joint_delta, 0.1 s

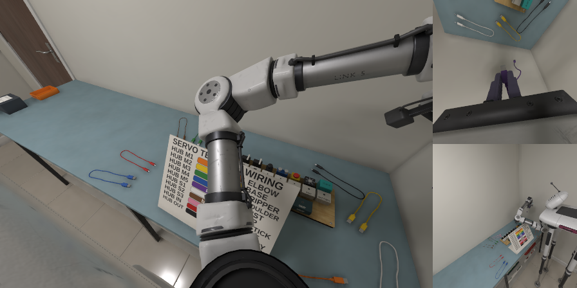R joints -35 105 55 115 -104 -84 -28, 623 -258 416, 27 -47 -84, 87 50 0, 13. Torso joints 671. Base. Camera 243 36 645, 63 31 -71, 44 -90 0

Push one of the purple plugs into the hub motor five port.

R484460482469540532558488 B500500500
